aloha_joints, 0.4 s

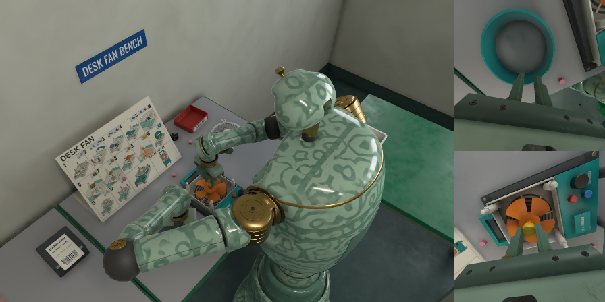R joints 56 2 -68 93 99 -138 -136, 398 37 85, 1 -2 -100, -99 11 -1, 25. L joints 100 63 -124 134 90 -79 52, 325 265 88, 0 0 -100, -71 -71 0, 22. Torso joints 329. Base. Camera -190 639 1231, 42 -50 -76, -77 -64 0
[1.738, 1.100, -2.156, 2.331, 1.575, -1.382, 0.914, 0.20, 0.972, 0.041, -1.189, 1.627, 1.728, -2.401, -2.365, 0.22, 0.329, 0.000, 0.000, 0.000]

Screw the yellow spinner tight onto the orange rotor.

[1.738, 1.099, -2.156, 2.331, 1.575, -1.383, 0.915, 0.20, 0.938, 0.038, -1.175, 1.614, 1.667, -2.367, -2.416, 0.13, 0.329, 0.000, 0.000, 0.000]
